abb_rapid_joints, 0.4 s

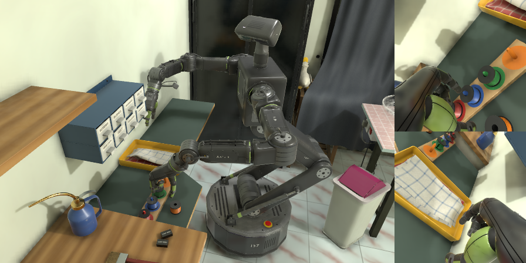R joints 88 20 -82 83 87 -58 -13, 540 42 851, 13 -4 -99, 29 96 0, 36, tips 15 12 124, 15 82 125, 6 44 74, -10 40 66, -21 39 60. L joints 73 90 -76 98 91 -48 -19, 455 497 809, 7 16 -98, -92 38 0, 37, tips 15 -11 125, 16 -82 126, 7 -44 69, -10 -41 62, -22 -40 56. Torso joints 266. Base. Camera 352 1298 1574, -3 -85 -53, -100 3 0
T_ROB_R: MoveAbsJ [87.8,19.5,-82.4,82.6,86.9,-58.4,-12.7], vmax, fine, tool0;
T_ROB_R: g_MoveTo 36.3;
T_ROB_R: Set_thumb [14.5,11.6,124.5];
T_ROB_R: Set_index [15.0,82.1,125.1];
T_ROB_R: Set_middle [6.4,43.7,74.1];
T_ROB_R: Set_ring [-9.9,40.1,66.0];
T_ROB_R: Set_little [-21.5,39.2,59.5];
T_ROB_L: MoveAbsJ [72.9,90.5,-76.4,98.2,90.7,-48.3,-18.5], vmax, fine, tool0;
T_ROB_L: g_MoveTo 36.9;
T_ROB_L: Set_thumb [15.5,-11.1,124.7];
T_ROB_L: Set_index [15.5,-82.2,125.5];
T_ROB_L: Set_middle [6.7,-43.9,68.9];
T_ROB_L: Set_ring [-9.9,-40.7,61.7];
T_ROB_L: Set_little [-21.9,-39.6,55.9];
Set_torso [266.3];
Set_base [0.0,0.0,0.0];

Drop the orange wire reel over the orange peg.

T_ROB_R: MoveAbsJ [88.7,19.5,-83.2,82.4,87.9,-58.1,-12.8], vmax, fine, tool0;
T_ROB_R: g_MoveTo 36.1;
T_ROB_R: Set_index [15.0,82.3,125.1];
T_ROB_R: Set_middle [6.3,43.6,74.2];
T_ROB_R: Set_ring [-10.0,40.1,65.5];
T_ROB_R: Set_little [-20.8,39.3,58.9];
T_ROB_L: MoveAbsJ [77.3,98.3,-86.1,104.5,92.4,-43.4,-20.8], vmax, fine, tool0;
T_ROB_L: g_MoveTo 36.4;
T_ROB_L: Set_thumb [15.3,-11.2,124.8];
T_ROB_L: Set_index [15.5,-83.1,125.5];
T_ROB_L: Set_middle [6.7,-43.7,73.3];
T_ROB_L: Set_ring [-9.9,-40.8,64.4];
T_ROB_L: Set_little [-20.9,-39.3,58.7];
Set_torso [262.7];
Set_base [-0.1,0.0,0.0];
